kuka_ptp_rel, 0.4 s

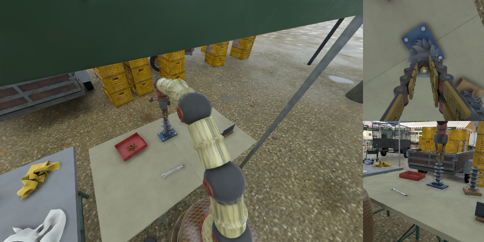R joints -10 31 18 62 0 68 110, 740 125 212, 0 0 -100, 98 -18 0, 22. Torso joints 165. Base. Camera 59 173 859, 68 -18 -71, -25 -97 0

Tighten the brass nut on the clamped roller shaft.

PTP_REL {A1 0.13, A2 -0.51, A3 0.26, A4 0.52, A5 0.07, A6 -0.37, A7 -46.05}
